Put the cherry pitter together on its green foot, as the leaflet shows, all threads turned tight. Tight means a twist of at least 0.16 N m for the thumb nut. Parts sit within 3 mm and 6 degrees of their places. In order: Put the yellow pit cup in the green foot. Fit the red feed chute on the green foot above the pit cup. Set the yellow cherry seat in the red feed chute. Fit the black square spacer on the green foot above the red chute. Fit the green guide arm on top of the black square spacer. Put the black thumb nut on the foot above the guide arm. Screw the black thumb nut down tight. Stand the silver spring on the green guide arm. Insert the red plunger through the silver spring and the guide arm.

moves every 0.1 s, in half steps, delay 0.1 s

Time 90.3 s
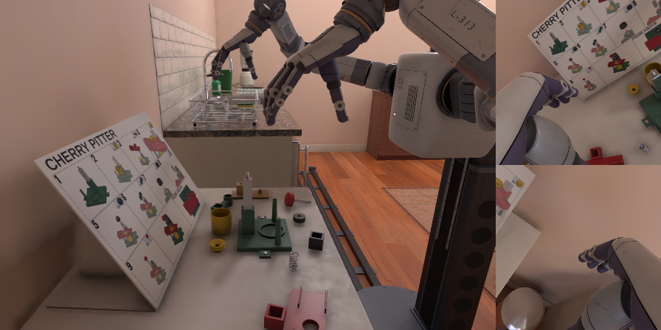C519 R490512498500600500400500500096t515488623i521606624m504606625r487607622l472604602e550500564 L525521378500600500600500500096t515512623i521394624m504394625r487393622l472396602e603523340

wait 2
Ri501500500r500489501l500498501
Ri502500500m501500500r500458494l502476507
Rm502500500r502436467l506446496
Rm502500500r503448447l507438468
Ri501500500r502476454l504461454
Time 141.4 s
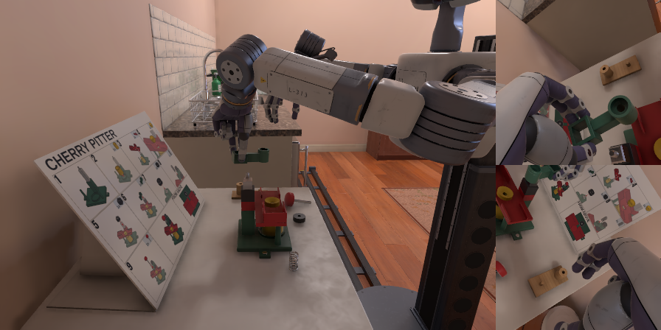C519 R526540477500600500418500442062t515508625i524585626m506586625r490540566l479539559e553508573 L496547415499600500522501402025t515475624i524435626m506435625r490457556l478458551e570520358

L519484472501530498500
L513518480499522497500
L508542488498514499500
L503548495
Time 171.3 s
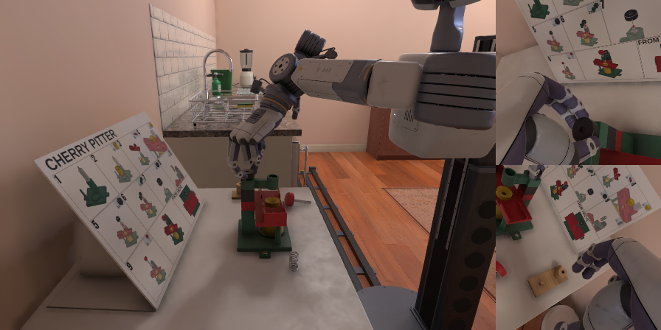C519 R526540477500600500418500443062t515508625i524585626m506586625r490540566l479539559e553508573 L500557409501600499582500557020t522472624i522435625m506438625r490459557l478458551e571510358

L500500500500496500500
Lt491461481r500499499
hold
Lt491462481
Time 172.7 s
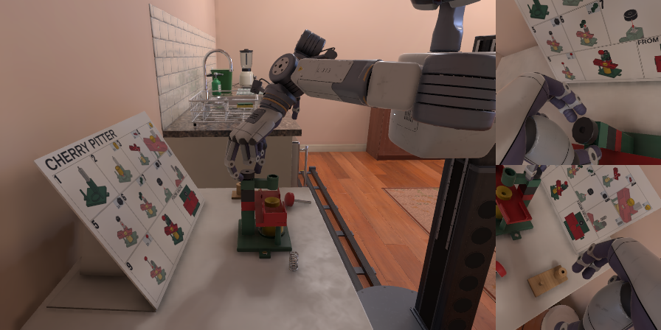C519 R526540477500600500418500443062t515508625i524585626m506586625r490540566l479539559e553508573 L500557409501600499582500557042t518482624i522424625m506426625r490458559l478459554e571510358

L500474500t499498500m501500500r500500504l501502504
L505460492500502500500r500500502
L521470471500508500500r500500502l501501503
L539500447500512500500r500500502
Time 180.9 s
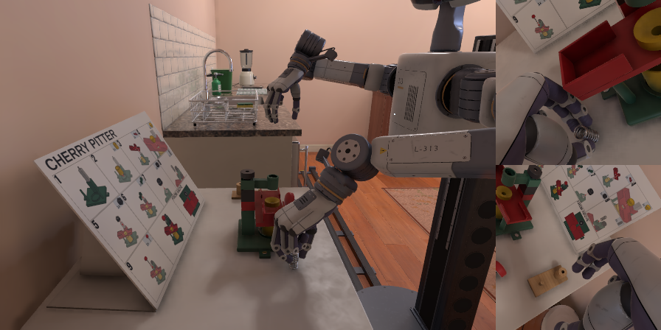C519 R526540477500600500418500443062t515508625i524585626m506586625r490540566l479539559e553508573 L522590381500600500598500520012t515471624i524444625m506443626r490460566l478461560e612522337

Lt500492498r500500497l501500497
L500488500i499504499m500502500
L500466500m500503499r500500497l500500497
L500440500t501495499r500500497
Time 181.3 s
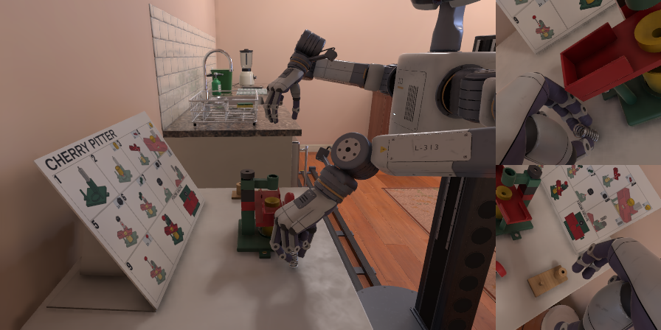C519 R526540477500600500418500443062t515508625i524585626m506586625r490540566l479539559e553508573 L522588381500600500598500520011t515468624i524443626m506441625r490460563l479461557e612522337

L500416500t501494499l500499498
L499402504r500499498
L495394511499502497500l500499499
L490400529500506493500l500499499
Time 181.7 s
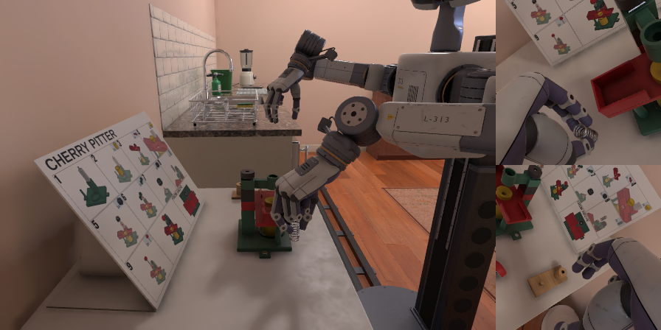C519 R526540477500600500418500443062t515508625i524585626m506586625r490540566l479539559e553508573 L522571382500600500598500520011t515469624i524444626m506442625r490460561l479460555e614520337

L480412552502510487500t501493498i499505498r500499498e437474516
L472428572502514482500l500500499e411466526
L467442583501516479500e400464535
L466456588501516479500m500503499l500500499e401468542
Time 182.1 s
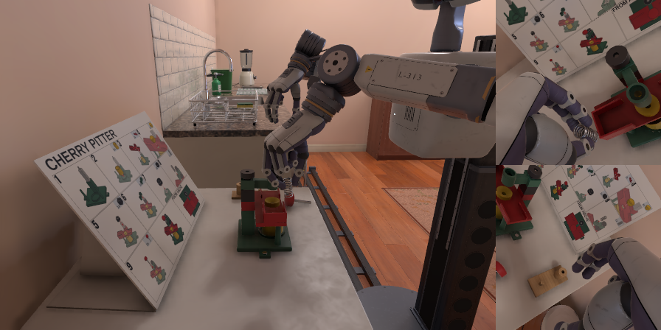C519 R526540477500600500418500443062t515508625i524585626m506586625r490540566l479539559e553508573 L518554393509600501599491512010t515469624i524444626m506442625r490458559l478459554e603515340

L467466586501516479500
L474484569501512484500r499499499
L484510542502508489500t501492498
L495522516
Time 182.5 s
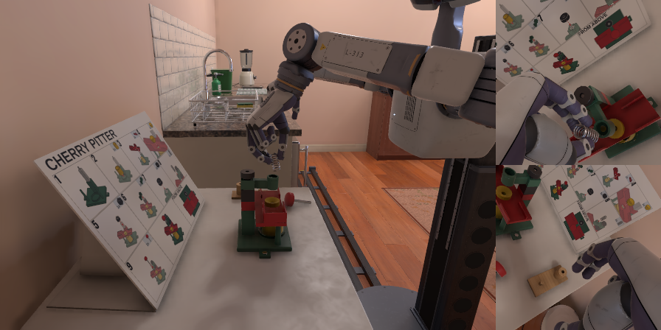C519 R526540478500600500418500443062t515508625i524585626m506586625r490540566l479539559e553508573 L513548409522597500597478502010t515469624i524444626m506442625r490458558l478459553e584510349

L499514502
hold
hold
hold
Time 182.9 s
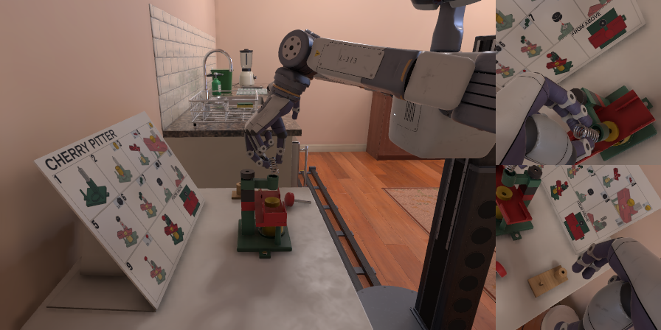C519 R526540477500600500418500443062t515508625i524585626m506586625r490540566l479539559e553508573 L513551410523597500597477501010t515469624i524444626m506442625r490458558l478459553e582510350

L499504502502500504500
L499508502504500505500
L500508500
L498506499
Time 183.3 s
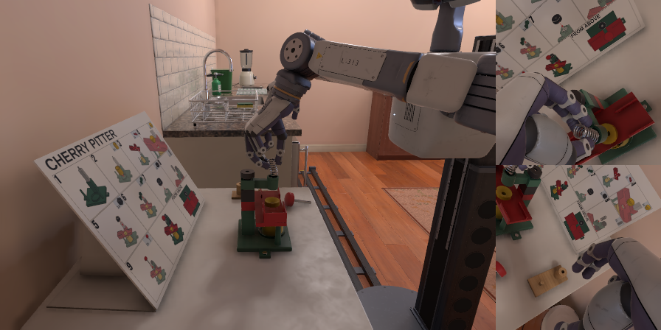C519 R526540477500600500418500443062t515508625i524585626m506586625r490540566l479539559e553508573 L512552410521598502598479501010t515469624i524444626m506442625r490458558l478459553e582511349

L497504501
L494504501
L496502499499500504500
L498500499501500510500
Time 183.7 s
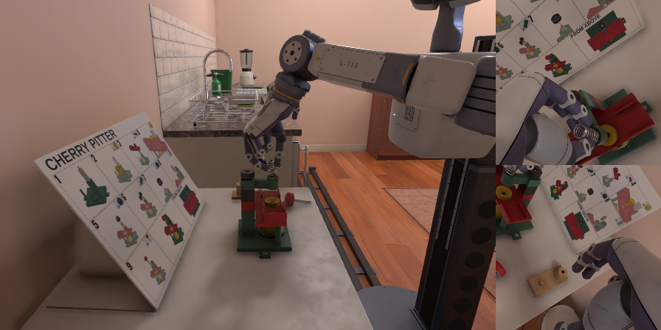C519 R526540478500600500418500443062t515508625i524585626m506586625r490540566l479539559e553508573 L512553410521598502598479501010t515469624i524444626m506442625r490458558l478459553e582511349

L506502499500498519500
L510504499499498528500
L513506502499500531500
L512506500500500526500
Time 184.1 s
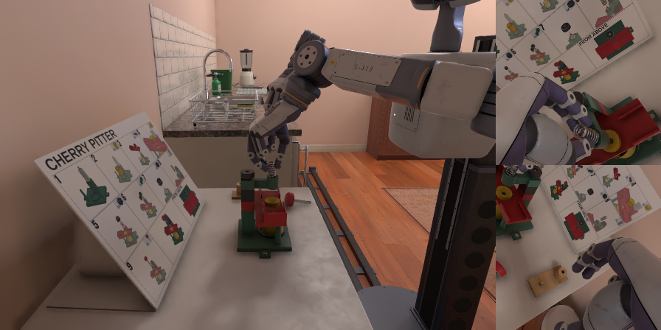C519 R526540477500600500418500443062t515508625i524585626m506586625r490540566l479539559e553508573 L512553410506600501600494502010t515469624i524444626m506442625r490458558l478459553e586513347

L507504500502500516500
L503502499501500506500
hold
hold
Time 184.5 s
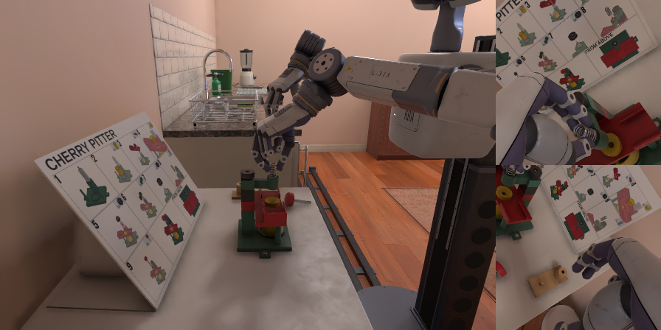C519 R526540477500600500418500443062t515508625i524585626m506586625r490540566l479539559e553508573 L513554410496600502600504502010t515469624i524444626m506442625r490458558l478459553e591515344

R499508494498494496500t500502500i500499500m500499500 Lt501496499i500502499m500502499
R499516487497486491500t500508500i500496500m500496500r500501498l500500499 Lt500499500i500500501m500500501
R498528482494478484500t500503500i500498500m500498500r500501500l500500501 Lt500502500i500498500m500498500
R496534476492472480500t500509499i500495499m500495499r500501498l500500499 Lt500504500i500496500m500495500
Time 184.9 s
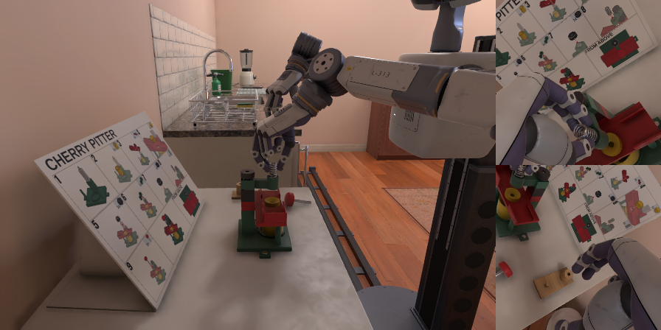C519 R526542476505600499422503438056t515512625i524583626m506584625r490540565l479539559e553510573 L513554410496600502600504502012t515469624i524443626m506442626r490458558l478459553e591515344

R497540472491468477500t500496500i500502500m500501500r500500501l500500501 Lt500510500i500486499m500489499r500500502l500500502
R498540470491466477500 Ll501501504
R498542470491468477500 Lt500503500i500492500r501503504
R497540472491468477500i500501500 L499496497r500502504l500500503
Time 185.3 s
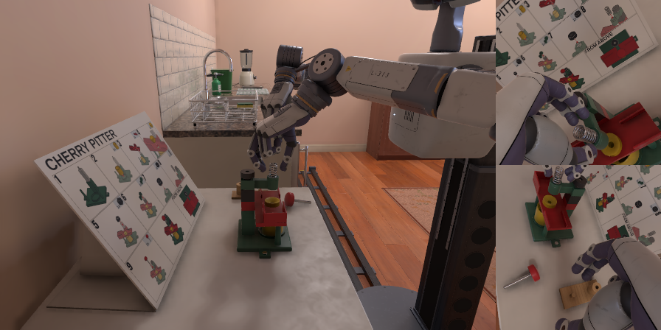C519 R526550470521598496439510421058t515511625i524584626m506583625r490540566l479539560e551519570 L513554410496600502600503502032t515478624i524431625m506432625r490458560l478460555e591515344

R497542472491468477500 L502484489r500501504l500500502
R497540472492468480500 L504472476500502500500r500499503l500500502
R498542470492468480500 L511468447498504499500t500499500r500500502
R499542468491468477500 L515472419498506499500r500500502
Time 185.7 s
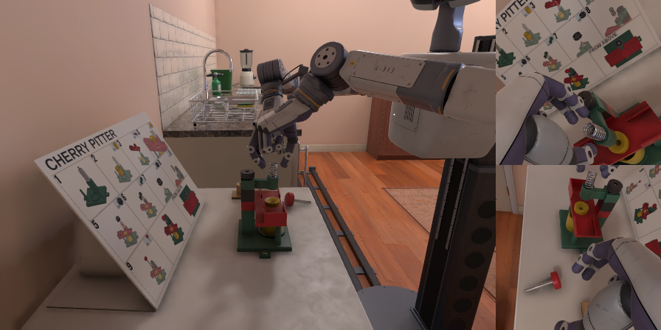C519 R526558464537593496460512409059t515509625i524584625m506584625r490540566l479539560e548528563 L514550407497600502600503501031t515476624i524431626m506430625r490459564l478460558e593514343

R499542468491468477500 L520480401500508500500
R498540470493468478500 L519486398501508498500l501501501
R498542470493468478500 L519486398499508497500
R498542470491468477500 L518486399498508499500
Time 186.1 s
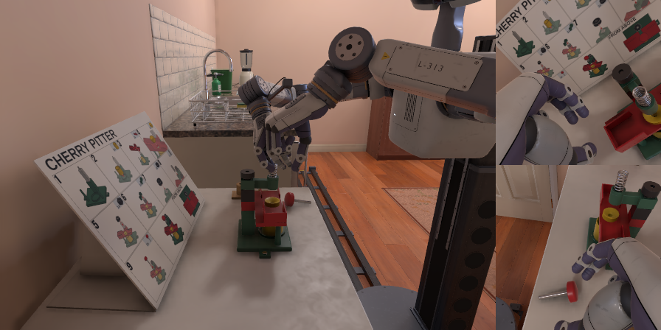C519 R526566458552585501484511402060t515509625i524584625m506584625r490540566l479539560e546536551 L518546387498600502600502496030t515476624i524431626m506430625r490460566l479461559e607516338

R498544470491468477500 L519484398498508499500
R498544470493468478500 L519486398498508499500
R499542468492468480500e502504398 L519486398498508499500
R500540471493470481500e507492395 L519486398498508499500
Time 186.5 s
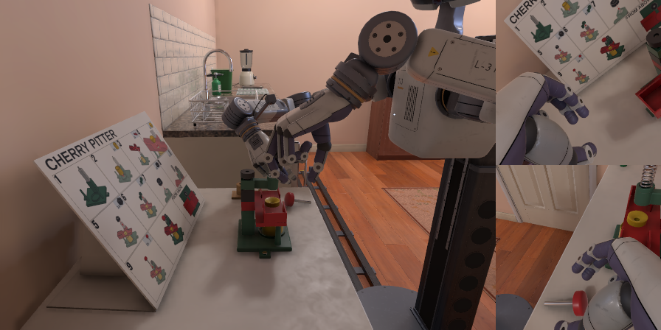C519 R526575452564576510509505401060t515509625i524584625m506584625r490540566l479539560e546542534 L522543366499600501599501490030t515476624i524431626m506430625r490460566l479461560e620518336

R498534477495478485500e512488405 L519486402498508499500
R500526486497486491500e511492428 L516486410498508499500
R499514494498492496500 L513490432498506499500
L509494453498504499500
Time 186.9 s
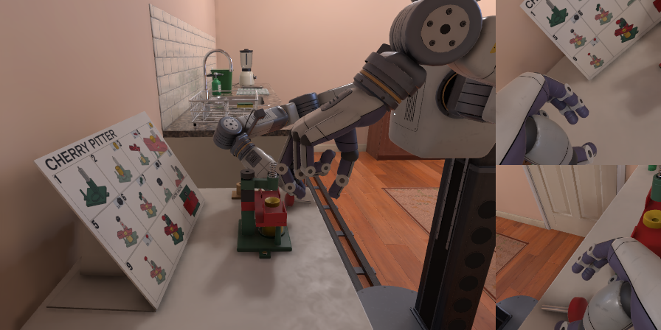C519 R527581448569570516523500403060t515509625i524584625m506584625r490540566l479539560e547541515 L525540347500600500599500484030t515476624i524431626m506430625r490460566l479461560e626518336

L504498479
L502500494
L500500500
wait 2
R500514500t500501500i500499500m500499500
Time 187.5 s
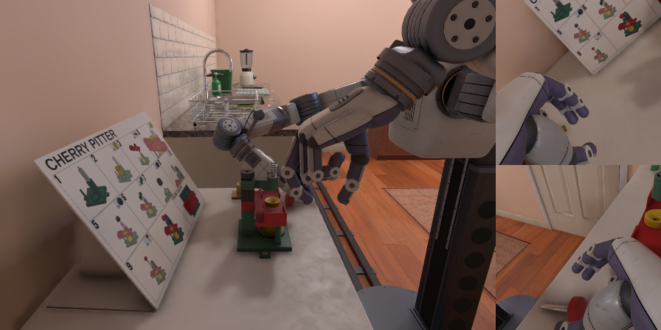C519 R527581448569570517524500403060t515509625i524584625m506584625r490540566l479539560e548540513 L526540342500600500599500483030t515476624i524431626m506430625r490460566l479461560e626518336

R500528500t500507500i500497500m500496500r500500499l500500499e504502491
R500538500t500501500i500499500m500499500r500500501l501500500
R500538500t500508499i500496499m500496499r500500499l500500499
R502536501t500499500i500499500m501500500r500500501l501500500
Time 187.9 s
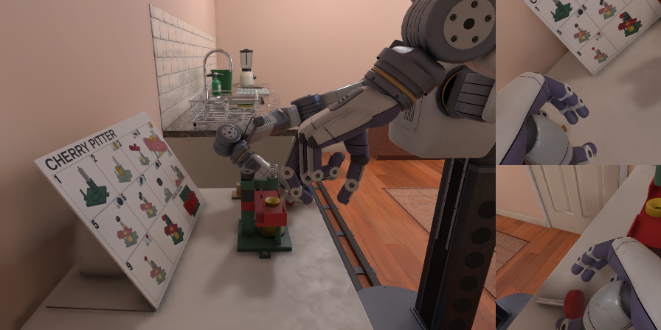C519 R527587448569570517524500403054t515513625i524582625m506582625r490540566l479539559e548541511 L526540342500600500599500483030t515476624i524431626m506430625r490460566l479461560e626518336

R502528501t500506499i500497500m500496500r500500499l500500499
R500516500t500498500i500500501m500500501r500500501l500500501
hold
Rm500501500
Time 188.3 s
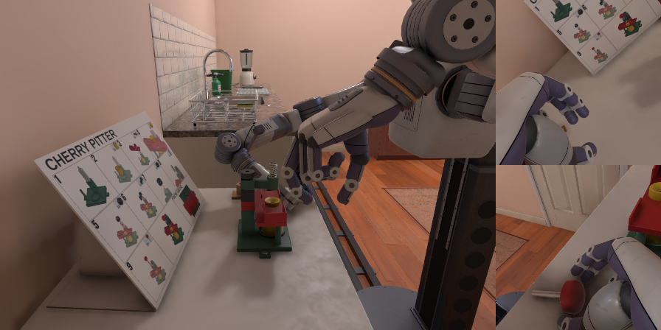C519 R527592448569570517524500403049t515516624i524580626m506579625r490540566l479539559e550543507 L526540342500600500599500483030t515476624i524431626m506430625r490460566l479461560e626518336

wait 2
Rt500505500i500495500m500495500
hold
Rt500505500i500494499m500495500
Rt500504500i500493499m500495500
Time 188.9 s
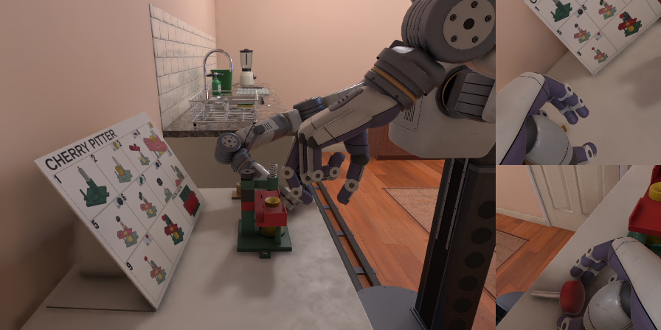C519 R527592448569570517524500403045t515517624i524577626m506577625r490540566l479539560e550543507 L526540342500600500599500483030t515476624i524431626m506430625r490460566l479461560e626518336

Rt500504500m500495500
Rt500504500i500496500m500495500
Rt500504500i500496500m500495500
Rt500499500i500501500m500495500
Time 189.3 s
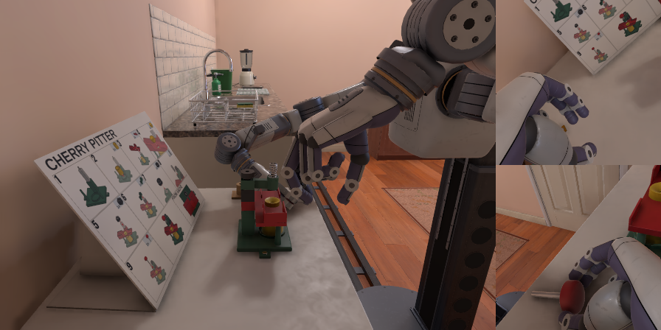C519 R527592448569570517524500403035t515520625i524571625m506571625r490540566l479539560e550543507 L526540342500600500599500483030t515476624i524431626m506430625r490460566l479461560e626518336

Rt500504499i500499500m500498499l500500499
Rt501512497i499496499m500496498r500500498l500500498
Rt501520495i499492498m500494497r500500497l501500497
Rt501514497i499494499m500494498
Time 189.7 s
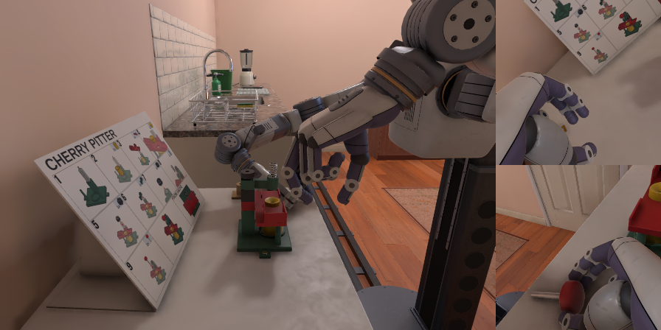C519 R527592448569570517524500403034t515521624i524571625m506569625r490540566l478539559e550543507 L526540342500600500599500483030t515476624i524431626m506430625r490460566l479461560e626518336

R500488500i499493499m500493498r500500497l501501497
R499464497501502503500r500500497
R495440490500504512500t500513498l501500498
R493426478499508523500r500500497l500500498e473458559
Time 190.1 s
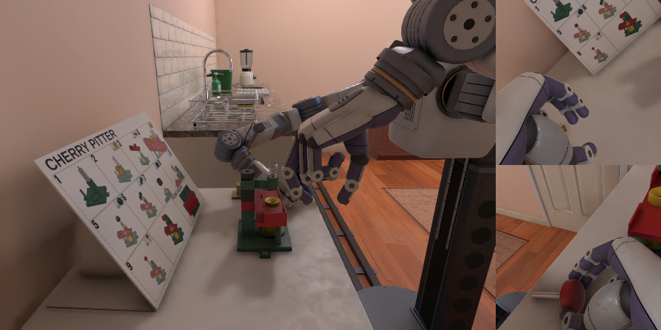C519 R527589448569571517524500403032t516523624i524570625m506569625r490540562l479540556e549542510 L526540342500600500599500483030t515476624i524431626m506430625r490460566l479461560e626518336

R492420468500510533500
R494428465500512536500t501516496i499492498m500492497r500500497l500500498
R494434462500512536500t501518496i499491498m500491497r500501497l500501498
R491436463500512536500t502520495i499490498m500490497e492438523
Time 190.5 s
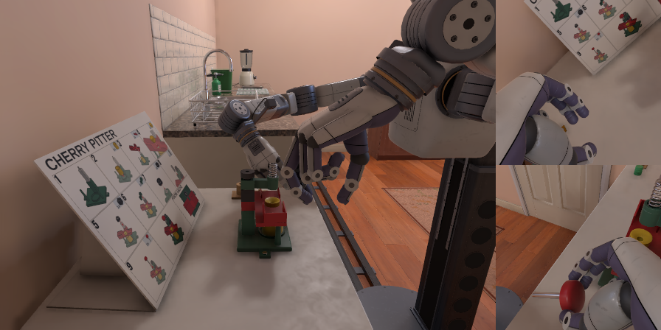C519 R525574442553584513517505402032t515522624i524570625m506569625r491540559l479540554e545533521 L526540343500600500599500483030t515476624i524431626m506430625r490460566l479461560e626518336

R489436462499512538500e493424517
R491438463499512538500r499501499l500501499e496426509
R494438462499512538500e501430506
R494438462499514538500
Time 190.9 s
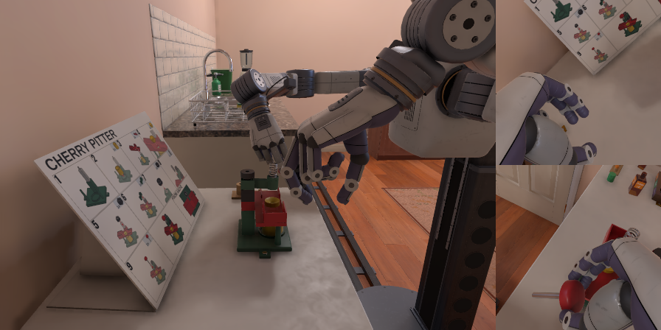C519 R522562434530595510507508401032t515523624i524570626m506569625r490541557l479541552e543519524 L526540342500600500599500483030t515476624i524431626m506430625r490460566l479461560e626518336

R492440464499514538500r500501499
R491438463499512538500
R492438461499512538500
R493440460502512537500
